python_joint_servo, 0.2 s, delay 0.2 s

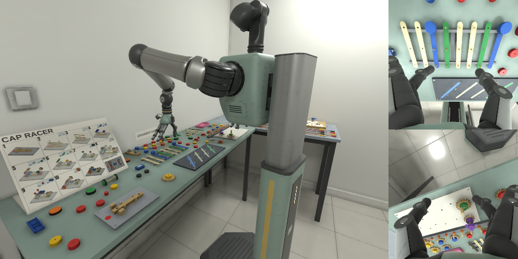R joints 114 90 -121 126 -84 -4 41, 348 -442 113, 1 0 -100, 11 99 1, 84, tips 0 -55 145, 23 100 132, 0 46 147, -23 100 132. L joints 110 22 -124 100 -61 14 -97, 526 124 119, -1 1 -100, 12 -99 -1, 83, tips 0 55 145, 23 -102 130, 0 -46 146, -23 -102 130. Torso joints 744. Base. Camera -343 751 460, 69 -67 -27, -70 -71 -1
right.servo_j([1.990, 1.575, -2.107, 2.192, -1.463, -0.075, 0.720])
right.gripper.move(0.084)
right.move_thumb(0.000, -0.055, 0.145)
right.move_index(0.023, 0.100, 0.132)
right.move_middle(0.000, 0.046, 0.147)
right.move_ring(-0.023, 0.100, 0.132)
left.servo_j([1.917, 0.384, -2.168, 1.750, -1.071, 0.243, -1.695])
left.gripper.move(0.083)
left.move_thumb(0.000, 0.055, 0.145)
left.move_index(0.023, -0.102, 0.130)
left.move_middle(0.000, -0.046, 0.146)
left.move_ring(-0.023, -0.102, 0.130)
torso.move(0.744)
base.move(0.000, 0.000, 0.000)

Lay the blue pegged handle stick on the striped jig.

right.servo_j([1.988, 1.574, -2.109, 2.191, -1.463, -0.077, 0.721])
right.gripper.move(0.055)
right.move_thumb(0.000, -0.042, 0.144)
right.move_index(0.023, 0.103, 0.129)
right.move_middle(0.000, 0.029, 0.146)
right.move_ring(-0.023, 0.103, 0.129)
left.servo_j([1.790, 0.483, -2.221, 1.661, -1.027, 0.141, -1.811])
left.gripper.move(0.054)
left.move_thumb(0.000, 0.042, 0.140)
left.move_index(0.023, -0.103, 0.129)
left.move_middle(0.000, -0.027, 0.131)
left.move_ring(-0.023, -0.103, 0.129)
